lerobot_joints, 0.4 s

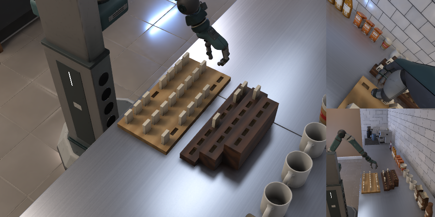R joints 89 27 118 -1 3, 87 -535 980, 3 1 -100, -2 -100 -1, 27, tips 15 26 124, 24 68 125, 6 67 125. Torso joints 685. Base. Camera -970 -1090 2099, 52 39 -76, 58 -81 -2
{"j1.pos": 88.9, "j2.pos": 26.6, "j3.pos": 117.8, "j4.pos": -1.0, "j5.pos": 2.7, "grip.pos": 28, "thumb_x.pos": 15.0, "thumb_y.pos": 25.8, "thumb_z.pos": 124.3, "index_x.pos": 24.0, "index_y.pos": 67.7, "index_z.pos": 125.2, "middle_x.pos": 6.1, "middle_y.pos": 67.0, "middle_z.pos": 125.0, "t1.pos": 684.9, "forward.pos": 0.0, "left.pos": 0.0, "turn_left.pos": 0.0}

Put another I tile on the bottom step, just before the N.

{"j1.pos": 87.7, "j2.pos": 25.0, "j3.pos": 128.5, "j4.pos": -10.3, "j5.pos": 3.3, "grip.pos": 27, "thumb_x.pos": 14.8, "thumb_y.pos": 25.8, "thumb_z.pos": 124.4, "index_x.pos": 24.1, "index_y.pos": 67.8, "index_z.pos": 125.2, "middle_x.pos": 6.2, "middle_y.pos": 66.9, "middle_z.pos": 125.0, "t1.pos": 684.9, "forward.pos": 0.1, "left.pos": 0.0, "turn_left.pos": 0.0}
